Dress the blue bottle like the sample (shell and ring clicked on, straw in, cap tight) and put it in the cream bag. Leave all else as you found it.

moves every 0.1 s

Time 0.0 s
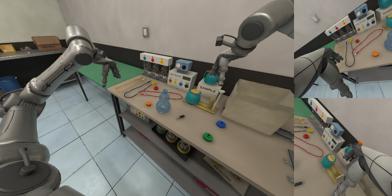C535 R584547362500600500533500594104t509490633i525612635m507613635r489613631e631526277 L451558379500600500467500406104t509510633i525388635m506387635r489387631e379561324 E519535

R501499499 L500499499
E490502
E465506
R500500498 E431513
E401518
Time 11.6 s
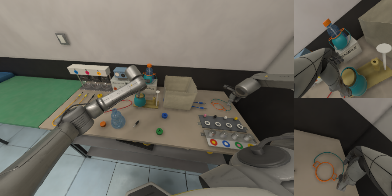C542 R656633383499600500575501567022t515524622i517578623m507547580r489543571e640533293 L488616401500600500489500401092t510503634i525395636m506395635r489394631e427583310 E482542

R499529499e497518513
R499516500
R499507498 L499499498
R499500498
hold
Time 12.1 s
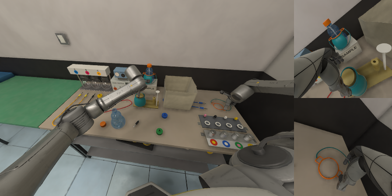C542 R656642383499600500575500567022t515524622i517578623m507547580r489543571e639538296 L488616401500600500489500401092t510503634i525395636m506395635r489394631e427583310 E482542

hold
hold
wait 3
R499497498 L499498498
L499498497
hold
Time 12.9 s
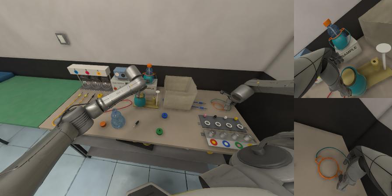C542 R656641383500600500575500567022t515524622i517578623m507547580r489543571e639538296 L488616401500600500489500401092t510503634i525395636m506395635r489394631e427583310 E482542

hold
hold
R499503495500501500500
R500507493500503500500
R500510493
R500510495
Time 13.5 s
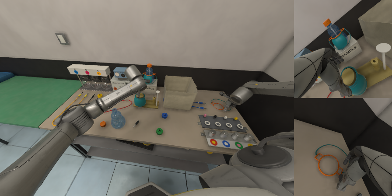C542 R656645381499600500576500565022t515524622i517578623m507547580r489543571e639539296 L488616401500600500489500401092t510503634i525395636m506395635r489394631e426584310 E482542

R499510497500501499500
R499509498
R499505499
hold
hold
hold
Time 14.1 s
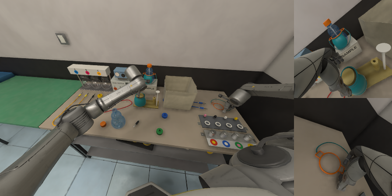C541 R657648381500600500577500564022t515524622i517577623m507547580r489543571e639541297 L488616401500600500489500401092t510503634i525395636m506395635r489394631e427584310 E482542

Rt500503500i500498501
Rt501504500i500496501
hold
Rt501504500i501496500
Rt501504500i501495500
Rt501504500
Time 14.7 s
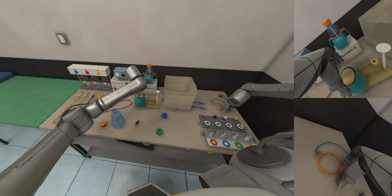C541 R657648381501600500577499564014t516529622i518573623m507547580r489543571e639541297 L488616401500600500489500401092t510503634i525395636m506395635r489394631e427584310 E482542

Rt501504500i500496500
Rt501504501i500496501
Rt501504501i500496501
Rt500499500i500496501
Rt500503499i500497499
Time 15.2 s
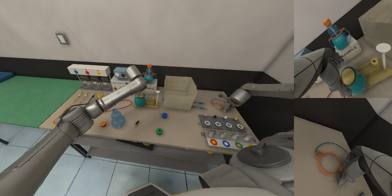C541 R657648381501600500577499564009t517534623i518570624m507547580r489543571e639541297 L488616401500600500489500401092t510503634i525395636m506395635r489394631e427584310 E482542

Rt501505498i501495498m500500498r500500498
Rt501507498m500500497r500500497
Rt501506499m500500497
Rm500500497r500501498
Rr500501498
hold
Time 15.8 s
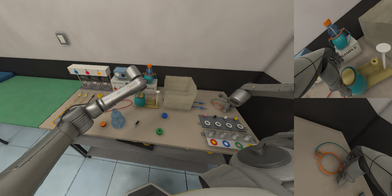C541 R657648381500600500577500564008t517534622i518570623m507547576r489544567e639541297 L488616401500600500489500401092t510503634i525395636m506395635r489394631e427584310 E482542

hold
L498506500
L497513501
L497517501
L499516500
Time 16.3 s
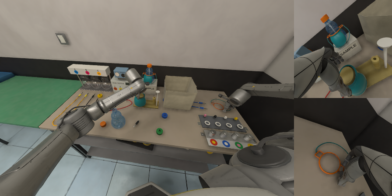C541 R657648381500600500577500564008t517534622i518570623m507547576r489544567e639541297 L487622401500600499489499401092t510503634i525395636m506395635r489394631e427586309 E482542

L499514499
L499512498
L499508498
hold
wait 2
Lt500497500i500503500m500504500r500504500
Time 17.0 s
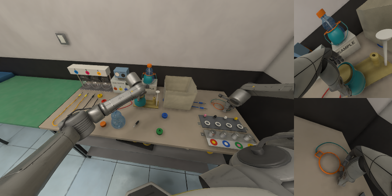C541 R657648381500600500577500564008t517534622i518570623m507547576r489544567e639541297 L487626401500600500489500401092t510503634i525395636m506395635r489394631e428588308 E482542

Lt501496500i500504500m500505500r500505500
Li500504500m500505500r500505500
Lt501496500i500504500m500505500r500505500
Lt501496500i500504500m500505500r500505500
Lt501496500i500504500m500505500r500505500
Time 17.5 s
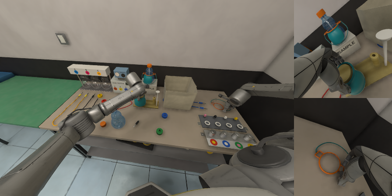C541 R657648381500600500577500564008t517534622i518570623m507547576r489544567e639541297 L487626401500600500489500401078t511497634i525402636m506404635r489403631e428588308 E482542

Lt500501500i500504500m500505500r500505500
Lt500501500i500504500m500505500r500505500
Li500504500m501500500r500505500
Li500504500m500499500r500505500
Li500504500r500505500
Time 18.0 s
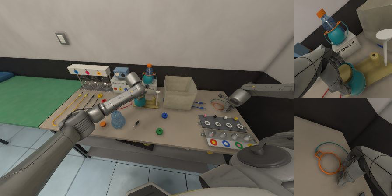C541 R657648381500600500577500564008t517534622i518570623m507547576r489544567e639541297 L487626401500600500489500401076t511499634i525407636m507406635r489410631e427588308 E482542

Lt500498500i500500499m500501500r500502500
Lt500493501i500502500m500502500
Lt500492501i500501500
Li500503501m500503500r500501500
Lt500495500i500504500
Lt500495500
Lt500495500
L500499499t500495500
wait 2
L500499500
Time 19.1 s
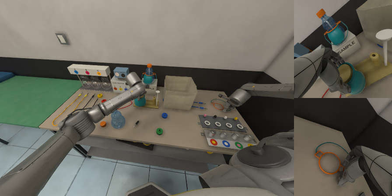C541 R657648381500600500577500564008t517534622i518570623m507547576r489544567e639541297 L487626401500600500489500401072t511496634i525409635m507408636r489413631e428588308 E482542

hold
Lt500494500
Lt500494500i500501500
Lt500494500
L500498499t500494500
L500490499t500494500
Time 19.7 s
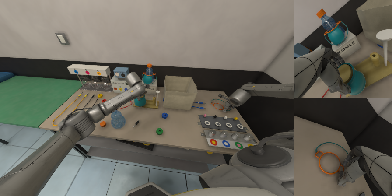C541 R657648381500600500577500564008t517534622i518570623m507547576r489544567e639541297 L488626401500600500489500401072t511497634i525409635m507408636r489413631e428588308 E482542

L500480499t500494500e498488504
L500468499t500492500i500505500m500503499r500501500e498482507
L499460499t500493500m500504499r500502500e499479508
L500455499t500493501i499505500e500476508
L500454499t499493501
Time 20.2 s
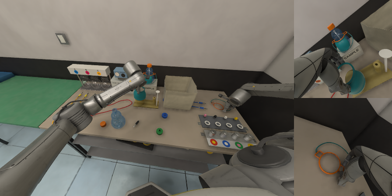C541 R657648381500600500577500564008t517534622i518570623m507547576r489544567e639541297 L488607402500600500489500401070t511496634i525409635m507409635r489414631e426580311 E482542

L499454499t499493500m500503500
L499455498t499493500
L497458494t499493500
L494463489t499494500
L488473480t499494500
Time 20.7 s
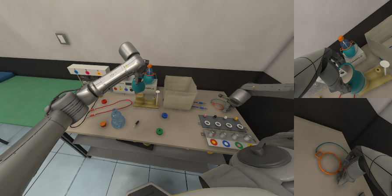C541 R657648381500600500577500564008t517534622i518570623m507547576r489544567e639541297 L486586399500600500489500401069t511495634i524410635m507409635r489414631e425569314 E482542

L482482471t499494500
L475491462t499494500e466509489
L472496456t499494500
L470500453t499494500i500503500
L471501452t498494500
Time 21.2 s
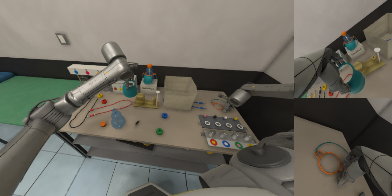C541 R657648381500600500577500564008t517534622i518570623m507547576r489544567e639541297 L473583378500600501489501401069t511495634i525410635m507409635r489414631e407574308 E482542

L471500452t498494500
L471500453t498494500e462505479
L470501453t498494500e452488476
L471503454t498494500e452484474
L476509462t498494500e464496475
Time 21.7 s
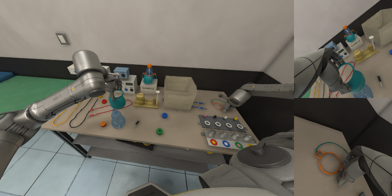C541 R657648381500600500577500564008t517534622i518570623m507547576r489544567e639541298 L458584355500600501489501401069t511495634i525410635m507409635r489414631e385575296 E482542

L483518471t498494500
L489528481t498494500
L494535489t498494500
L497534495t498494500
L499529498t497494500
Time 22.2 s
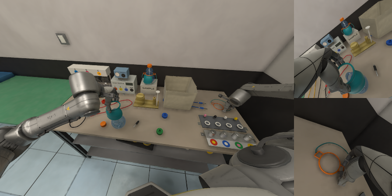C541 R657648381500600500577500564008t517534622i518570623m507547576r489544567e640541298 L454599348500600500489500401069t511495634i525410635m507409635r489414631e378584286 E482542

L500518499t497494500
L500508499t497494500
L500502499t497494500
Lt497494500
Lt497494500
Lt497494500
Lt497495500
Lt497495500
Lt497494500
Lt497494500i500504500m500503500r500501500
L499501499t497494500
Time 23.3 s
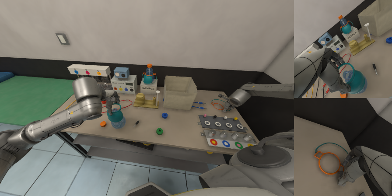C541 R657648381500600500577500564008t517534622i518570623m507547576r489544567e639541298 L454603348500600500489500401068t511494634i525410635m507409635r489415631e378587284 E482542

L498507499t497494500
L498514500t497493500i500503500
L498521500t497493500
L499526499t497493500
L500527499t497493500
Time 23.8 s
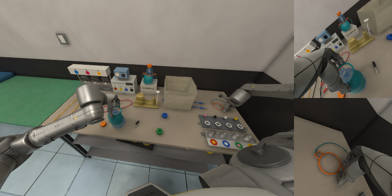C541 R657648381500600500577500564008t517534622i518570623m507547576r489544567e639541298 L453611348500600499489499401068t511495634i525411636m507410635r489415631e378592281 E482542

L500524499t497494500
L499522499t497494500
L499521499t497494500
L500517499t497493500
L500514499t497493500
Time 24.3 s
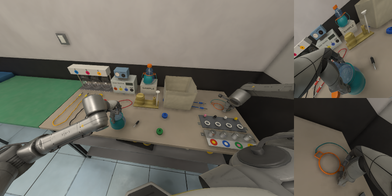C541 R657648381500600500577500564008t517534622i518570623m507547576r489544567e639541298 L453623348500600500489500401070t511496634i525410636m507409635r489415631e379599277 E482542

L499511499t497492500
L499509499t497492500
Lt497491500m501503500
Lt497491500
L500500499t497491500
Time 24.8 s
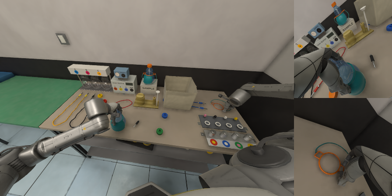C541 R657648381500600500577500564008t517534622i518570623m507547576r489544567e639541298 L453627348500600500489500401072t511497634i525409636m507408636r489415631e379601275 E482542

Lt497491500
Lt497491500
L500499499t498490500
Lt499495500i500502500m500502500
L500500499t500499500i500501500m500501500
Lt500501500i500499500m500499500r500499500
hold
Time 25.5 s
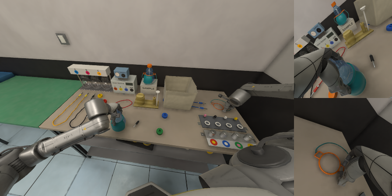C541 R657648381500600500577500564008t517534622i518570623m507547576r489544567e639541298 L453627348500600500489500401075t511499633i526408636m507408636r489415631e379601275 E482542

L500498499t500501500i500499500m500498500r500498500
L500494499t500501500i500498500r500498500
L500491499t500503500i500497500m500497500r500496500
L499489499t500502500i500496500m500497500r500496500e497492504
L499491499t500499500i499495500m500495500r500494500
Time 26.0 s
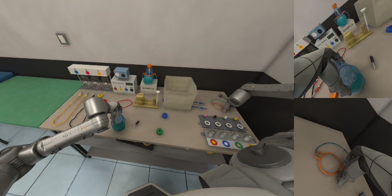C541 R657648381500600500577500564008t517534622i518570623m507547576r489544567e639541298 L453625348500600500489500401081t510502633i526405636m507405636r489411631e379599276 E482542

Lt500497501m499496500r500492500
Lt501496501r500491500
hold
Lt500498500
Li500503500m500503500r500505500
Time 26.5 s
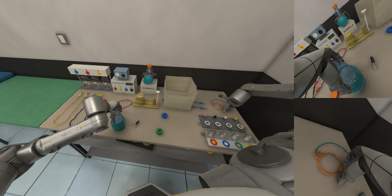C541 R657648381500600500577500564008t517534622i518570623m507547576r489544567e639541298 L453624348500600500489500401081t511498634i525401636m506401636r489401631e378599276 E482542

Lt501496500i500506500m500507500r500505500
Lt501493500i500509500m500510500r500505500
Lt502490500i500504500m500505500r500505500
Lt501497500i500504500m500504500r500505500
Lt500497500
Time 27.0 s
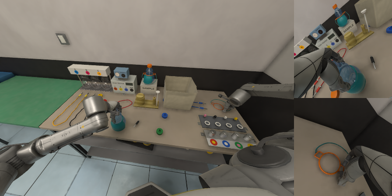C541 R657648381500600500577500564008t517534622i518570623m507547576r489544567e639541298 L453624348500600500489500401064t512489634i525409636m506409636r489409631e378599276 E482542

hold
Lt500490499i500505499m500504499
Lt500499500i500501500m500500499
Lt500500499i500499500
L500501499t500502500m500499500
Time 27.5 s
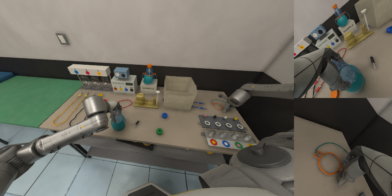C541 R657648381500600500577500564008t517534622i518570623m507547576r489544567e639541298 L453624348500600500489500401059t512487634i525412635m506411635r489410631e378599276 E482542

L499505499
L499509499
L499510499
L500510499
L500512499
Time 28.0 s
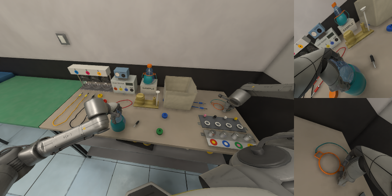C541 R657648381500600500577500564008t517534622i518570623m507547576r489544567e639542298 L453627349500600500489500401062t512489634i525411635m506411635r489410631e379600275 E482542

L499512499
L499512498t500497501i500501500
Lr500501500
Lt501491501i500503500m500501500r500505500
Lt501486500i500506500m500503500
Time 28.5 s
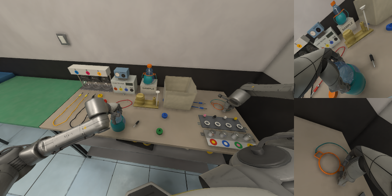C541 R657648382500600500577500564008t517534622i518570623m507547576r489544567e639542299 L453628349499600498489498401064t512491634i525411635m506410635r489412631e379600276 E482542

L499512499t501480498i499509499m500505499
L499514499t501481498
L499515499t501482499r500501500
Lt501484500i500506500m500504500
Lt501486500i500505500m500503500
Lt501488501i500504500m500502500
L499514499503500499500t501490501i499503500
Lt501491501m500502500
Lt501490501
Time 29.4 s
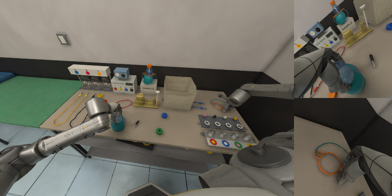C541 R657648382500600500577500564008t517534622i518570623m507547576r489544567e639542299 L453628349499600498489498401064t512491633i525412635m506411635r489416631e379600277 E482542

L499507499t500495500i500501500m500501500
L499494499t500499500i501500500m501500500
L499488499t500501500m500499500r500499500
L500489498t500502500i500499500
Lm500499500r500498500
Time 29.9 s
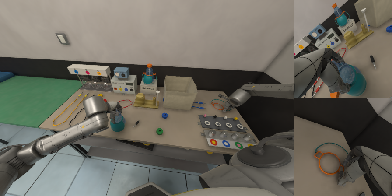C541 R657648381500600500577500564008t517534622i518570623m507547576r489544567e639541298 L453624348500600500489500401066t512492633i525411635m506410635r489415631e379599276 E482542

L500499499t500503500i499495500m500497500r500494500
L499501500t499505500i500492500m500493500r500488500
L499502499t499507501i500489500m500490500r500485500
L500503499i500491500m500492500
L500506499m500495500r500494500
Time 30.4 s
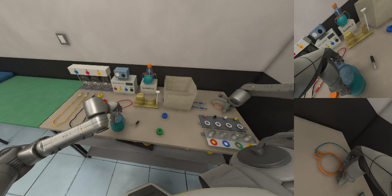C541 R657648381500600500577500564008t517534622i518570623m507547576r489544567e639541298 L453625348500600500489500401084t510500634i525399636m506399635r489399631e379600275 E482542

L500507499
hold
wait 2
L500500499t500498500i500503500m500503500r500503500
L500501499t501496500i500504500m500505500r500504500
Li500504500m500505500r500504500
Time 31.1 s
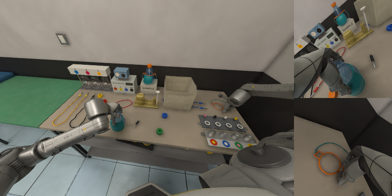C541 R657648381500600500577500564008t517534622i518570623m507547576r489544567e639541298 L453627348500600500489500401082t511499634i525401636m506401635r489400632e379601275 E482542

L499501499t501496500i500505500m500505500r500504500
Lt501496500i500504500m500505500r500504500
Lt500501500i500505500m500501500r500505500
Li500505500r500505500
Lm500499500r500505500
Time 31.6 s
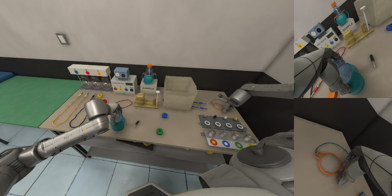C541 R657648381500600500577500564008t517534622i518570623m507547576r489544567e639541298 L453628348500600500489500401076t511497634i525407635m506404635r489407632e379601274 E482542

L500499499t500495500i499500500m500501500
Lt501489500i500501500m500502500
Lt501485500i500504500m500504500
L500498499t500488500i500506500r500502500
L500497499t500488500i499508500m500506499
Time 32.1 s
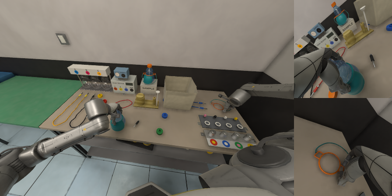C541 R657648381500600500577500564008t517534622i518570623m507547576r489544567e639541298 L453628348500600500489500401073t511494634i525406635m506404636r489409632e379601275 E482542

L500496499t500488500
L499497499t500488500
L499498499t500488500
Lt500488500m500505500
L500499499t500488500
Lt500488500
Lt500488500
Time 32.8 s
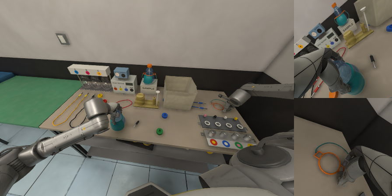C541 R657648381500600500577500564008t517534622i518570623m507547576r489544567e639541298 L453627348500600500489500401073t511495634i525407636m506405635r489410632e379601275 E482542

Lt500488500
R499500499 Lt500490500i500505500m500504500
R499497499 L500501499t500496500i500502500m500501500r500501500
R499493499 L500503499t500501500i500499500m500499500r500499500
R499488499 L499503499
R499484499t502507498i501494498m500501499 Li500499500m500499500r500498500
R499477499 Lt500501500i500499500m500499500
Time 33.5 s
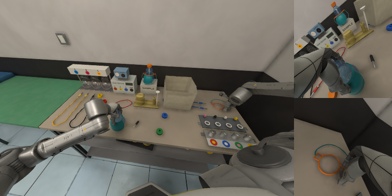C541 R657644381500600500577500564008t517535623i518570624m507547575r489544567e639539296 L453628348500600500489500401076t511497634i525406636m506403636r489409632e379601274 E482542

R499470499t502508497i501492497m500500498r500500498 L499498499t500502500i500497500m500497500r500497500
R500461498 L500492499t499506500i500492500m500494500r500492500
R499456499t502510496i501490496m500500498 L500483499t499505500r500489500e498489509
R499452499 L500471498t500502500
R499452499t502511496i502488495m500501498r500501498 L499463498
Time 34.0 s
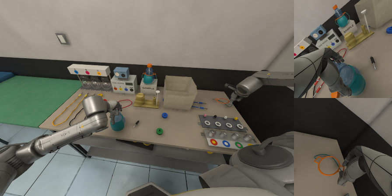C541 R657624381501600500577500564008t517535622i518570624m507547573r489544565e640528290 L453621348500600500489500401088t510502634i525398636m507397636r489398632e378597277 E482542

R500452499 L499458499
R500453499t502513496i502487495m500500498 L498457500
R500453499t502514495i502486494r500501499 L493461500
R499452499 L487467501
R499452498t502515494i503484493m500501498r500501498 L474477504
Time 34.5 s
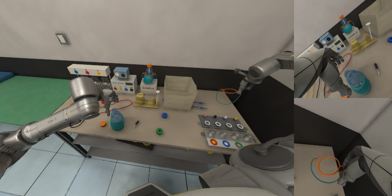C541 R657600381500600500577500564008t517535622i518570624m507548570r489546563e639518282 L450601348500600500489500401087t510501634i525398636m507397636r489397632e376586283 E482542

R499452498 L462484507
R499453499t502516494i503483492 L453491508
R499453499 L449495509
R494458498500499501500 L448497510
R489464496500498501500 L448497510
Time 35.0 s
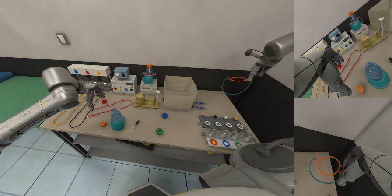C541 R656576381500600500577500564008t517535623i518570624m507549569r489547561e639512277 L427596354500600500489500401087t510501634i525398636m507397636r489397632e364580272 E482542

R478473493500495501500 L448496509e482488477
R466482490501493501500e501496490 L448496509
R456490487501491502500e501496489 L449497509
R449496487500490503500 L452498508
R446499486500489503500 L460497507
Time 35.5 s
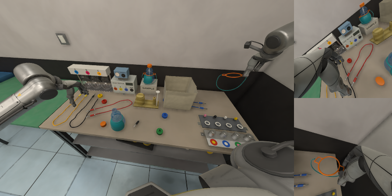C541 R638568377497600501568501574008t517535623i518570624m507549569r489547561e638509271 L401595360500600500489500401087t510501634i525398636m507397636r489397632e357575261 E482542

R446500486500489503500 L470498505
R446500485500489503500 L482498503
R446500485500489503500 L491499500
R445499485500489503500 L497499499
R445499485500489503500 L499499499
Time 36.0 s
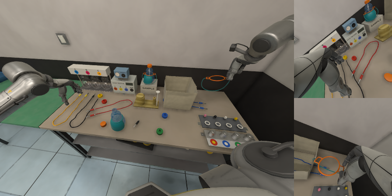C541 R609568370494600501552503586008t517535623i518570624m507549569r489547561e638507269 L392595361500600500489500401087t510501634i525398636m507397636r489397632e355573259 E482542

R445499486500489503500
R445500486500489503500
R445500486500488504500
R446499485500489504500
R446499485500489503500t502516494m500500499r500500499
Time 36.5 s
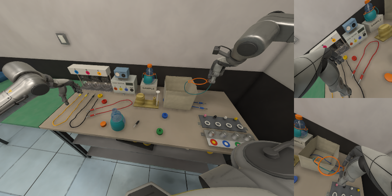C541 R581568363489599499534504594008t517535623i518570624m507549569r489547561e639510276 L392595362500600500489500401087t510501634i525398636m507397636r489397632e355573259 E482542

R448500486501489503500t502516494
R465500491t502516494
R486499496500497501500t502516494
Rt502516494
Rt502516494
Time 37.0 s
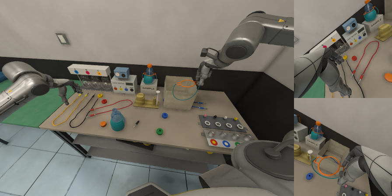C541 R566568359487599499523504597008t517535623i518570624m507549568r489546560e639515284 L392595361500600500489500401087t510501634i525398636m507397636r489397632e356573259 E482542

R501499499500500501500t502516494
Rt502516494
Rt502516494 L499500499
Rt501516494
R500499498t501516494
